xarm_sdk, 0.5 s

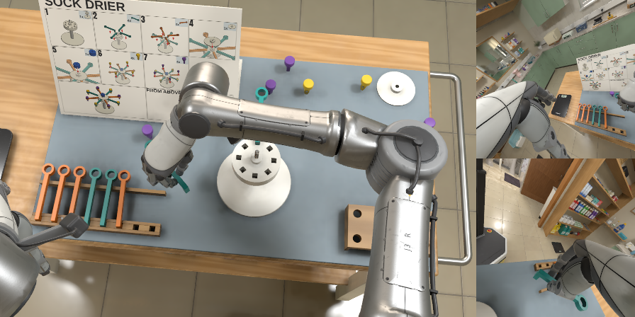R 595 -288 168, 1 -1 -100, -3 100 -1, 5, tips 17 39 135, 25 59 136, 6 60 135, -12 59 131. L 559 -50 483, 0 0 -100, -100 0 0, 104, tips 9 10 133, 25 -112 135, 6 -113 135, -11 -113 131. Base. Camera 258 -165 1165, 27 -23 -94, -64 -77 1
right.set_servo_cartesian([595.0, -287.7, 167.6, -179.7, 0.5, -178.3])
right.set_gripper_position(40)
right.move_thumb(16.5, 38.6, 134.6)
right.move_index(25.3, 59.5, 136.0)
right.move_middle(6.2, 59.9, 134.9)
right.move_ring(-11.7, 59.4, 131.3)
left.set_servo_cartesian([558.8, -50.1, 483.0, 179.9, 0.1, -90.0])
left.set_gripper_position(850)
left.move_thumb(8.8, 9.9, 133.1)
left.move_index(24.9, -112.5, 134.8)
left.move_middle(6.5, -112.6, 135.3)
left.move_ring(-11.4, -113.2, 131.3)
base.move(0.0, 0.0, 0.0)

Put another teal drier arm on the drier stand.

right.set_servo_cartesian([568.9, -379.1, 215.1, -180.2, -0.1, -134.6])
right.set_gripper_position(0)
right.move_thumb(17.5, 58.5, 127.6)
right.move_index(22.8, 47.0, 131.2)
right.move_middle(6.5, 55.5, 132.5)
right.move_ring(-11.6, 56.7, 130.4)
left.set_servo_cartesian([559.0, -49.7, 482.8, 179.9, 0.1, -90.0])
base.move(-0.1, -0.1, 0.0)
